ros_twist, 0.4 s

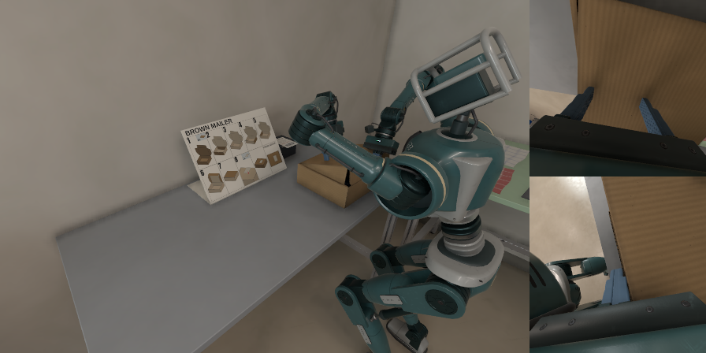R 242 28 122, -8 50 -86, 99 -5 -13, 0. L 382 77 153, -34 2 -94, -4 -100 0, 80. Base. Camera -161 895 624, 66 -55 -52, -65 -76 -2

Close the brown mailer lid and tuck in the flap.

right_twist: {linear: {x: 0.000, y: -0.001, z: 0.004}, angular: {x: 0.00, y: 0.00, z: 0.00}}
right_gripper: {position: 0.000}
left_twist: {linear: {x: -0.009, y: 0.001, z: -0.007}, angular: {x: 0.00, y: 0.00, z: 0.00}}
left_gripper: {position: 0.080}
cmd_vel: {linear: {x: 0.000, y: 0.000}, angular: {z: 0.000}}
